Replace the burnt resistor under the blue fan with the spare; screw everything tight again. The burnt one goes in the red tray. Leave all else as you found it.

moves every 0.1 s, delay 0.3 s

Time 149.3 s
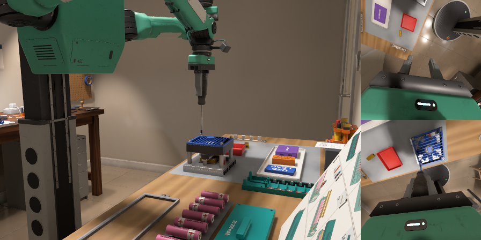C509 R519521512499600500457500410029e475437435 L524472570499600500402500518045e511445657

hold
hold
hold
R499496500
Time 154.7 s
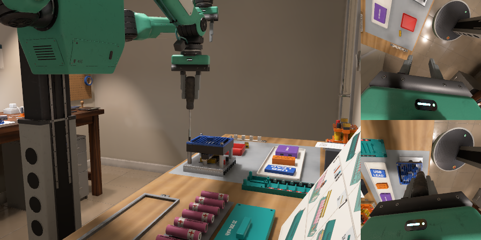C509 R509522488499600501401499512029e463427418 L524472570499600500402500518045e511445657

R500500498500445498500
R500500498500445498500e500506498
R501500498500445498500
R500500498500445498500
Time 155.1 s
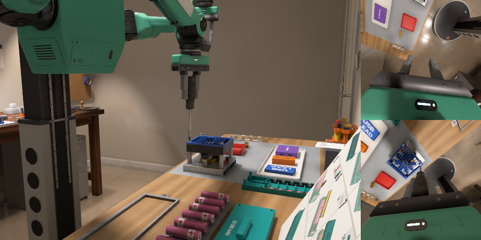C509 R508522488499600501424499435029e463430416 L524472570499600500402499518045e511445657

R501500498501445498500e500506498
R501500499501448497500
R500500499500467497500
R500500500500488498500
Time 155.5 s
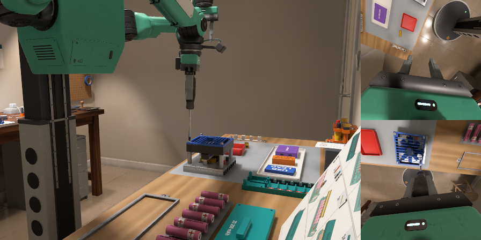C509 R508522487498600500496500400029e463433415 L524472570499600500402499518045e511445657

hold
hold
R500496499
R500493499500504498500
